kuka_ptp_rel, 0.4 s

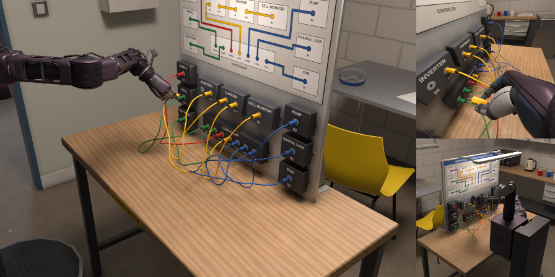R joints 90 56 -96 95 44 -81 153, 609 -332 1045, 64 13 -76, 0 -98 -17, 3, tips 14 28 105, 13 50 106, 6 38 53, -8 36 47, -18 35 43. Torso joints 710. Base. Camera -139 -1515 1568, 54 71 -45, 79 -61 0

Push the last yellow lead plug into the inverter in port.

PTP_REL {A1 -0.05, A2 -10.58, A3 -0.09, A4 -20.99, A5 4.17, A6 6.07, A7 -8.53}
GRIP(0.0)
SET_thumb({thumb_x -0.2, thumb_y 6.4, thumb_z -2.4})
SET_index({index_x 1.0, index_y -6.8, index_z -3.4})
SET_torso({t1 3.9})
